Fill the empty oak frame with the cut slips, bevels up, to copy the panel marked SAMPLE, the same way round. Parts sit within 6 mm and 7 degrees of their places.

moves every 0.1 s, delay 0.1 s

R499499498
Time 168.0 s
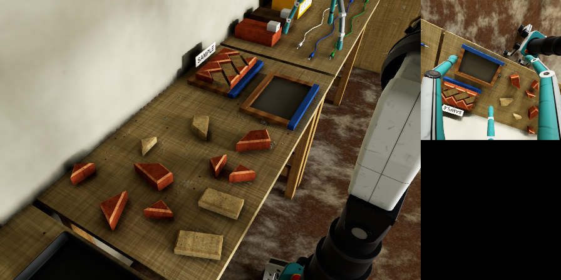C543 R579614490500600500441500419175t500404700i583548700m417548700e666556477

R499500499
R499506499e502501496
R499514499e502503494
R499523498e502507493
R498527498e502512494
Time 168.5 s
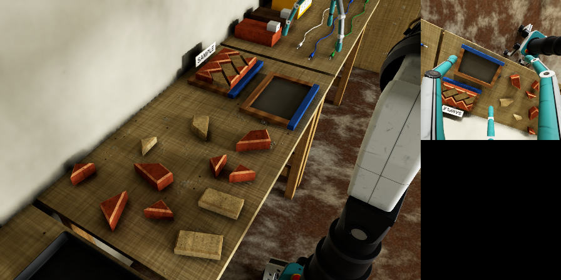C543 R579618490500600500441500419175t500404700i583548700m417548700e666557476

R499527499500500500500e501515495
R499525499e501516495
R499523499e501517495
R499524499e501517495
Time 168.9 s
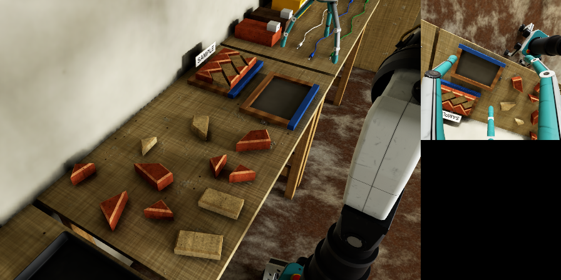C543 R579627490500600500441500419175t500404700i583548700m417548700e666561474

R499522498500500500500e500517495
R500524498e500517495
R500522498e500516494
R500523499e500516494
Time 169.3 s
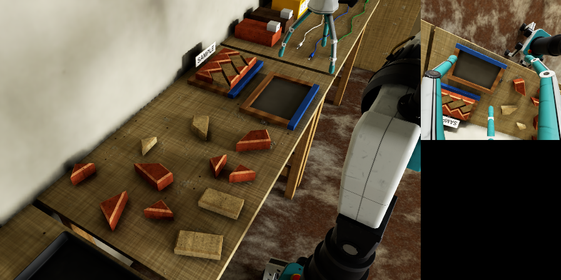C543 R579636490501600499441500419175t500404700i583548700m417548700e666567473

R500522499e500515493
R500522498e500514492
R500519498e500511489
R501514498e500508487
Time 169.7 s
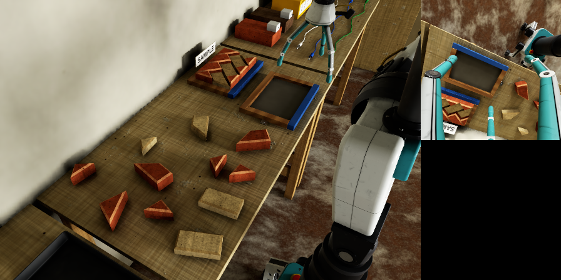C543 R579644490500600499441500419175t500404700i583548700m417548700e665571470

R501506498e501501488
hold
hold
hold
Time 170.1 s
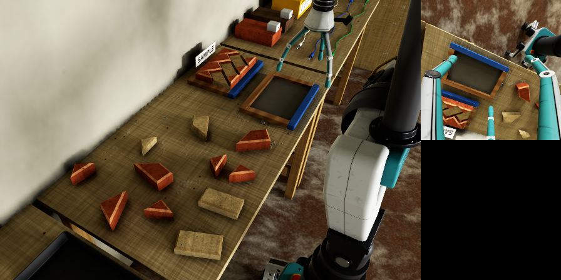C543 R579646490500600500441500419175t500404700i583548700m417548700e665570467

R500500499500500500500
hold
B499501500
B495508500
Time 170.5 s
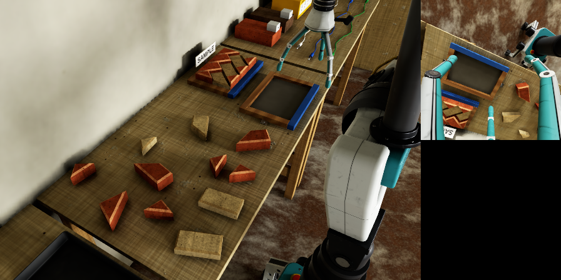C543 R579646490500600499441500419175t500404700i583548700m417548700e665570467

B487521500
B478535500
B471545500
B469549500
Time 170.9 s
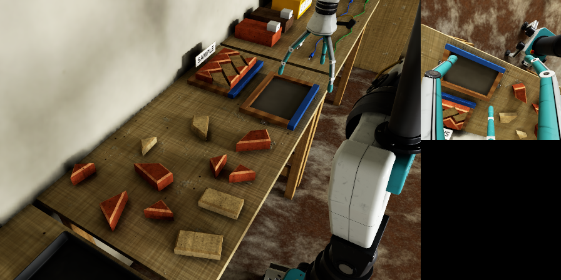C543 R579647479500600499441499419175t500404700i583548700m417548700e664570452

R497498496 B469548500
B473541500
B480529500
B489515500
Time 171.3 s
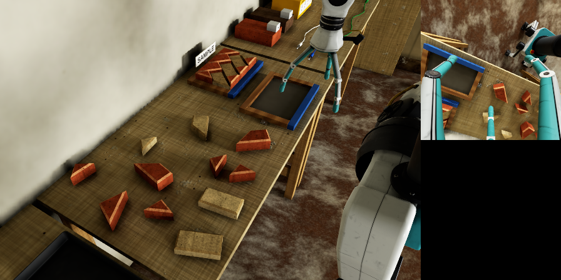C543 R576646454501600500441501419175t500404700i583548700m417548700e663570432

hold
hold
hold
hold
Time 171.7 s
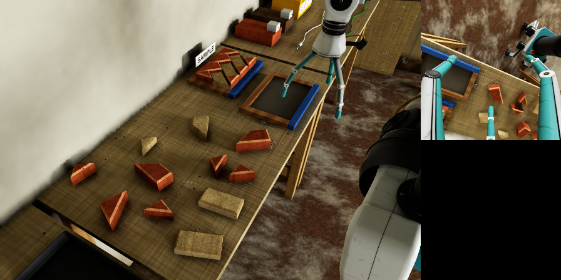C543 R577647454500600499441500419175t500404700i583548700m417548700e664571431

hold
hold
hold
hold
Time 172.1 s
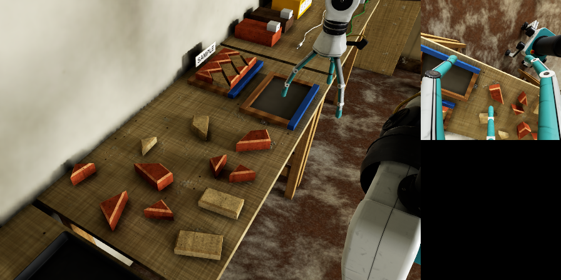C543 R577647453500600499441500419175t500404700i583548700m417548700e663570430

hold
hold
Re503512506
Re504526513
Re504540520
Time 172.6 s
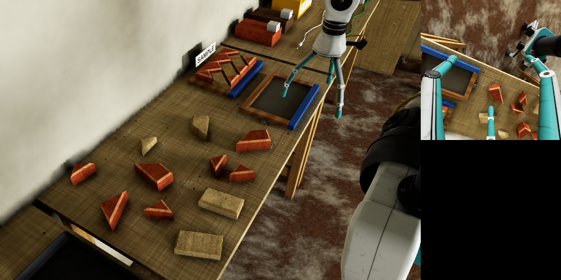C543 R577647453500600500441500419175t500404700i583548700m417548700e664573432

Re502546523
Re500547523
Re497545522
Re496541519
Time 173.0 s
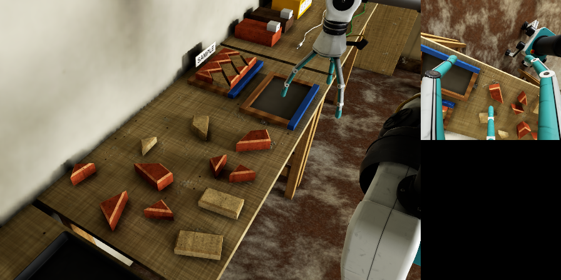C543 R577647453500600499441499419175t500404700i583548700m417548700e664589440

Re493537517
Re493532514
Re494527511
Re495521508
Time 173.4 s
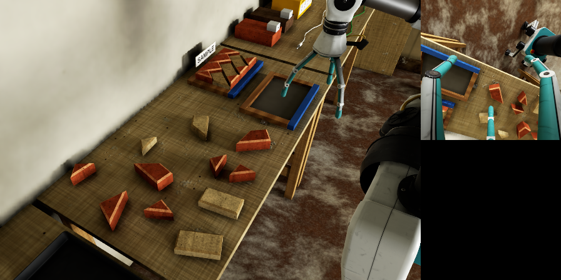C543 R577647453500600499441499419175t500404700i583548700m417548700e661601445

Re496517506
Re498513504
Re499511503
hold
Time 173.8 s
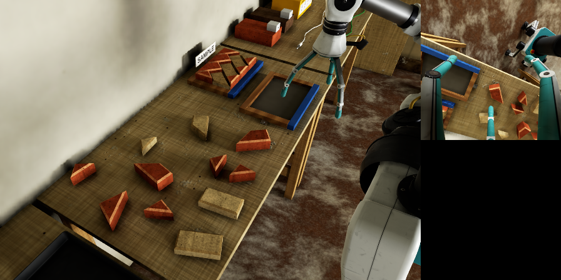C543 R577647453500600500441500419175t500404700i583548700m417548700e659606448

Re499508502
R500499498
Re500508502
hold
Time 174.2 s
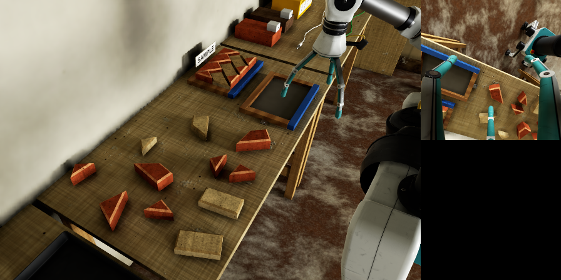C543 R577647453500600500441500419175t500404700i583548700m417548700e658609449

Re501507502
hold
hold
Re501505501
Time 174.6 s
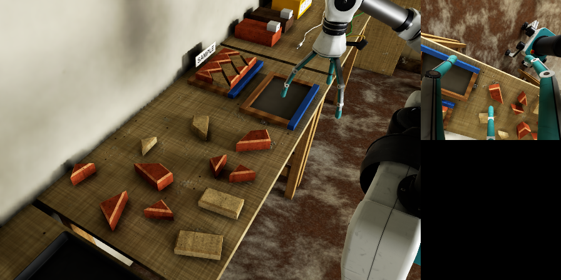C543 R577647453500600500441500419175t500404700i583548700m417548700e657610449

hold
hold
hold
R489501497500498500500t500504500i497498500m503498500
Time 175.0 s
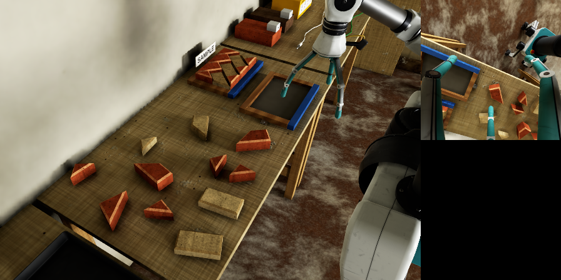C543 R577647453500600500441500419175t500404700i583548700m417548700e657612450

R477504497500497500500t500509500i492495500m508495500
R459508497500494500500t500512500i490494500m510494500e468496520
R448510497500493500500t500511500i490495500m510495500
R440512495500491500500t500511500i490495500m510495500
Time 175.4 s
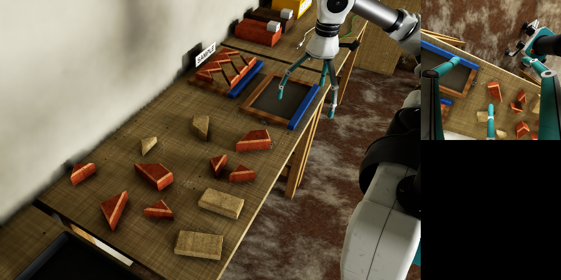C543 R568649453500600499445500416157t500415700i574542700m426542700e647611456

R437514495500491500500t500511500i490495500m510495500e449491524
R435514496501491501500t500511500i491494500m509494500
R436512496501491501500t500511500i491494500m509494500e451478515
R436512494501491501500t500511500i491494500m509494500e448483513
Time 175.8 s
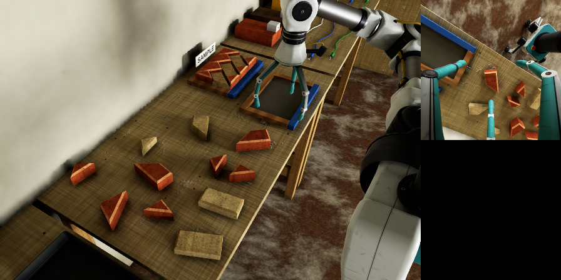C543 R547653452501600499454500411130t500429700i562536700m438536700e627607464

R437512495501491501500t500511500i490495500m510495500e447486510
R437513495501491501500t500511500i490495500m510495500
R437513496500490501500t500511500i490495500m510495500
R437514495500490501500t500511500i490494500m510494500
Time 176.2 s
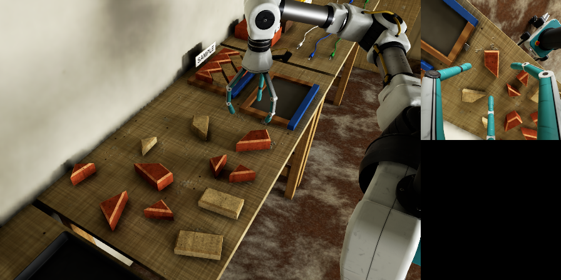C543 R525658451501600500464500407101t500444700i549529700m451529700e607603467

R436513496500491501500t500512500i490494500m510494500
R437513495501491501500t500512500i490494500m510494500
R436513495501491501500t500512500i490494500m510494500
R437513495501491502500t500512500i490494500m510494500
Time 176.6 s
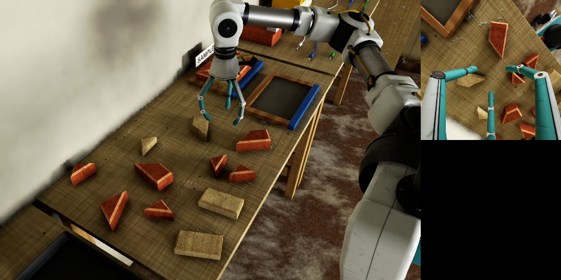C543 R504663449501600499475500403072t500459700i537522700m463522700e586603466

R437513495501491501500t500505500i490494500m510494500e443501487
R437513495500491501500t500506500i495497500m505497500e445500484
R436513495501490501500t500502499e444498480
R436513496501490502500t500511498i490494497m510494497e444501477
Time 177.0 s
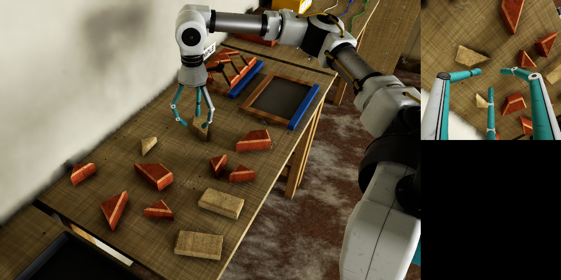C543 R482668448501600499485499401050t500469700i527516700m473516700e566603460

R437513496501491502500t500501500i498499500m502499500
R439513496501491501500t500506499i491495498m509495498
R442512496501492501500t500496501i504502501m496502501
R449511496501493501500
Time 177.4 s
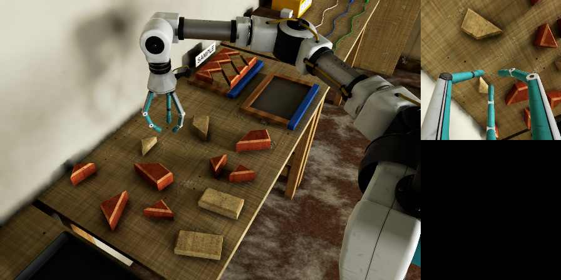C543 R460673447501600500496500400036t500475699i520512698m480512698e546605450

R459510496501494501500
R474511497
R487511498
R496508499
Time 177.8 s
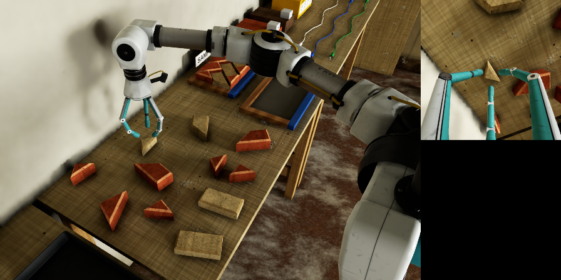C543 R447677446501600500503500400045t500471699i525514699m475514699e536607442

hold
R501500499500500501500
hold
hold
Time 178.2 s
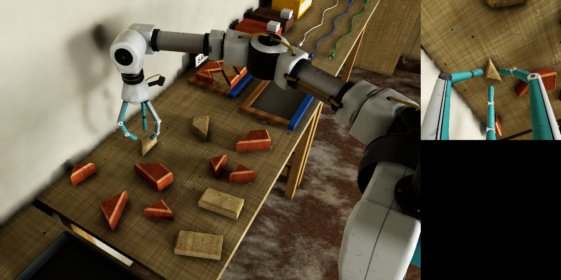C543 R446679447500600500503500400045t500471699i525514699m475514699e536608442

hold
R500499498
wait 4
R501498497
hold
R501497497
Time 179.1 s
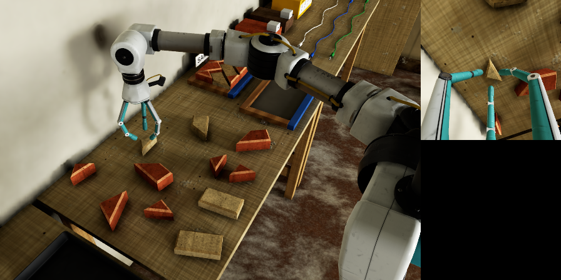C543 R446679446500600500503500400045t500471699i525514699m475514699e536608442

hold
hold
hold
R500506498500499500500
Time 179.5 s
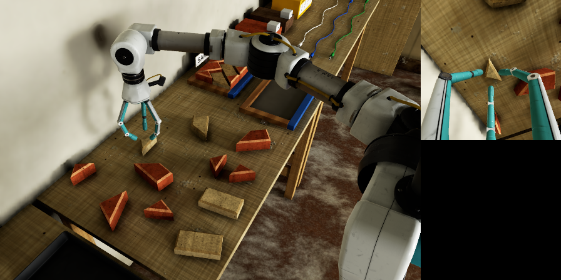C543 R446679446500600500503500400045t500471699i525514699m475514699e536608442

R500513498
R500519498
R500519499
R500516498
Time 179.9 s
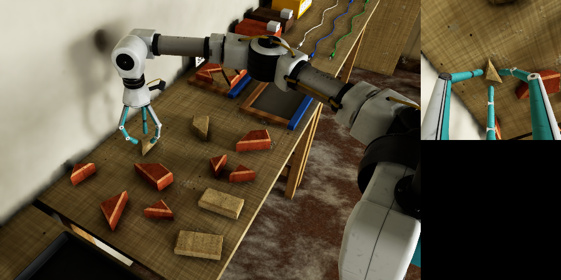C543 R446684446500600500504500400045t500471699i525514699m475514699e536611442

R501512498
R501508498
R501504499
hold
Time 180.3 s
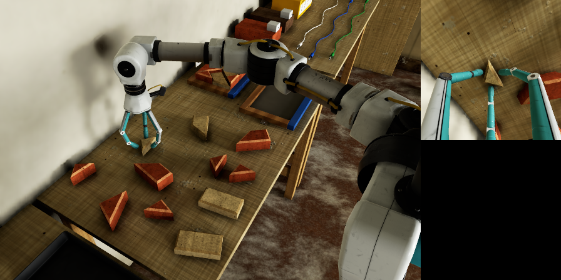C543 R446688446500600500504500400045t500471699i525514699m475514699e536612442

hold
hold
Rt500511500i490495500m510495500
hold
hold
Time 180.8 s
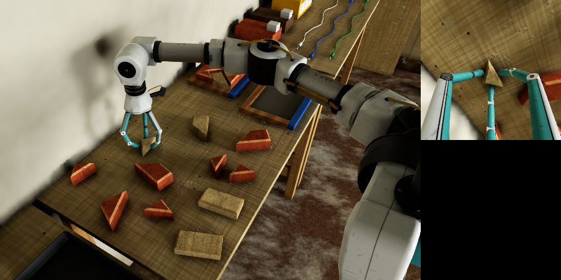C543 R446688446500600500504500400031t500479700i519511700m481511700e536613442

Rt500506500i495497500m505496500
Rt500509499i492495499m508494499
Rt500512497i490493498m511492498
Rt500514496i487491497m514491497
Rt500516495i485489495m516489495
Rt500516494i484488494m516489494
hold
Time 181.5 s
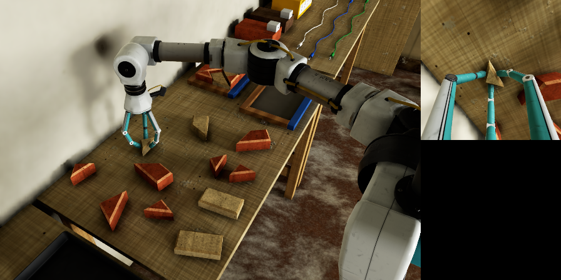C543 R446688446500600500504500400028t500481700i518511701m482510701e536613442

hold
hold
R500487498
R501475499
R507458502501498500500
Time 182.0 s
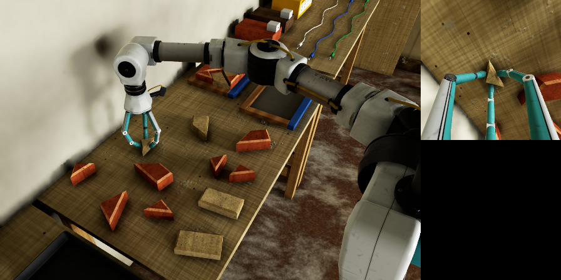C543 R446687446500600500504500400028t500481700i518511701m483510701e536611442

R516451507500495500500
R532458517500490500500
R545471525500486500500
R554486531500484500500
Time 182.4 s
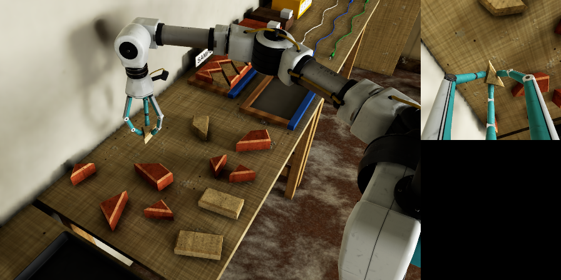C543 R452672449500600500511500401028t500481699i518511701m483510701e545604449

R557493532500483499500
R558497532500482499500
R558498532500482499500
R558499532500482500500
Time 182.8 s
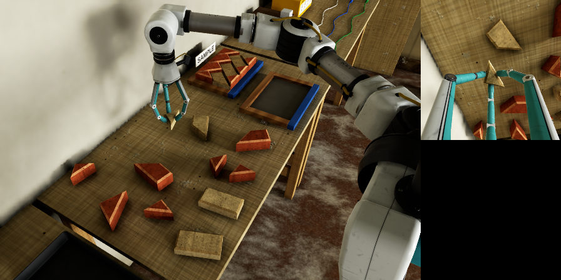C543 R471670461500600500531500405028t500481699i518511701m483510701e564604459

R558499532500482500500
R558498532500482499500
R558498532500482499500
R557498532500482499500e551502509
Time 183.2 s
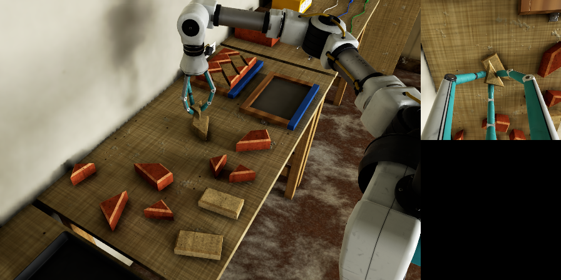C543 R491670473499600500551501414028t500481699i518511701m483510701e583605465

R558499532500482500500e551502507
R558498532500483500500e550502504
R558498532500483499500
R558498532500483499500
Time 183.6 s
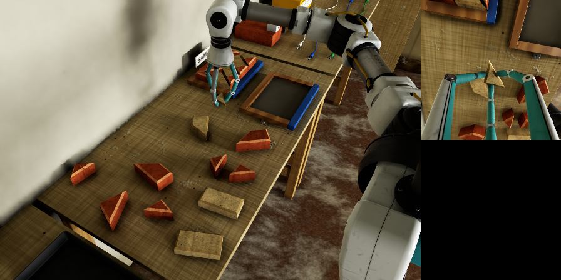C543 R511670484499600500567501426028t500481699i518511701m483510701e601606467

R558499532500482499500
R557499533500482499500
R557498532500482500500
R557498532500482500500
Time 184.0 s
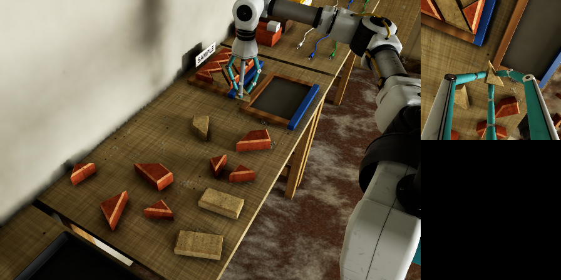C543 R530671496500600500581500442028t500481699i518511701m483510701e616608466

R558498532501482500500
R558498532501482499500
R558498532501482499500
R558498532500482499500
